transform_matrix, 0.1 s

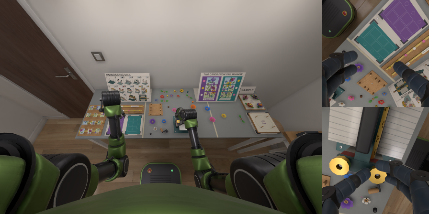R 484 -149 137, 1 0 -100, -93 -37 -1, 12, tips 0 -15 144, 12 9 144, -12 20 146. L 463 277 314, 0 0 -100, 75 66 0, 53, tips 0 36 145, 12 -34 146, -12 -35 146. Base. Head 0 57. Camera 105 -4 940, 54 0 -84, 0 -100 0
right matrix: 0.366 -0.931 0.008 0.484 -0.931 -0.366 -0.004 -0.149 0.007 -0.006 -1.000 0.137; gripper: 0.012; thumb: 0.000 -0.015 0.144; index: 0.012 0.009 0.144; middle: -0.012 0.020 0.146
left matrix: -0.660 0.752 -0.004 0.463 0.752 0.660 0.005 0.277 0.006 0.000 -1.000 0.314; gripper: 0.053; thumb: 0.000 0.036 0.145; index: 0.012 -0.034 0.146; middle: -0.012 -0.035 0.146
base: 0.000 0.000 0.000
head: 0.000 1.000

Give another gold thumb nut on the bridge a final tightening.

right matrix: 0.347 -0.938 0.004 0.480 -0.938 -0.347 0.002 -0.144 -0.001 -0.005 -1.000 0.137; gripper: 0.000; thumb: 0.000 -0.003 0.139; index: 0.012 0.004 0.141; middle: -0.012 0.008 0.143
left matrix: -0.660 0.752 -0.003 0.463 0.752 0.660 0.002 0.279 0.004 -0.001 -1.000 0.314; gripper: 0.054; middle: -0.012 -0.034 0.147
base: 0.000 0.000 0.001
